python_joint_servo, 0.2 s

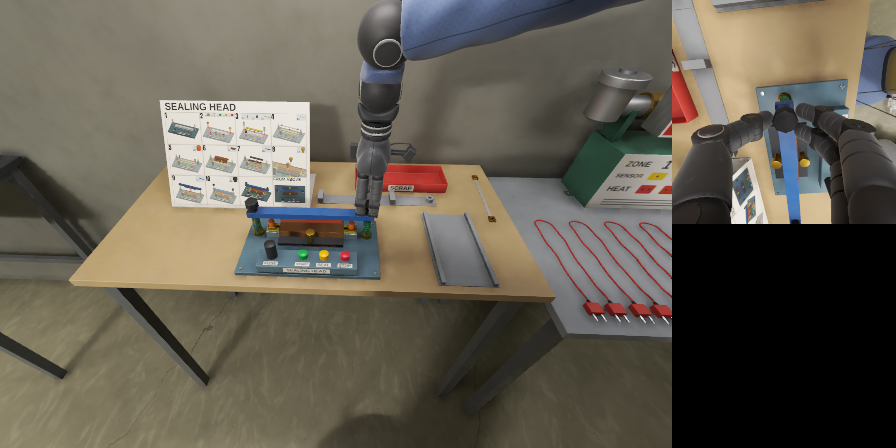R joints 123 31 -119 117 -68 20 8, 676 -127 124, 0 0 -100, -96 26 0, 28, tips 0 -25 176, 15 24 177, -15 25 177. Torso joints 603. Base. Head -4 43. Camera 139 -11 574, 72 -5 -69, -7 -100 0
arm.servo_j([2.155, 0.544, -2.082, 2.040, -1.184, 0.351, 0.134])
arm.gripper.move(0.028)
arm.move_thumb(0.000, -0.025, 0.176)
arm.move_index(0.015, 0.024, 0.177)
arm.move_middle(-0.015, 0.025, 0.177)
torso.move(0.603)
base.move(0.000, 0.000, 0.000)
head.move(-0.071, 0.758)

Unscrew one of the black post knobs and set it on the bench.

arm.servo_j([2.133, 0.558, -2.054, 2.044, -1.209, 0.340, 0.565])
arm.gripper.move(0.025)
arm.move_thumb(0.000, -0.022, 0.175)
arm.move_index(0.015, 0.026, 0.177)
arm.move_middle(-0.015, 0.026, 0.177)
torso.move(0.605)
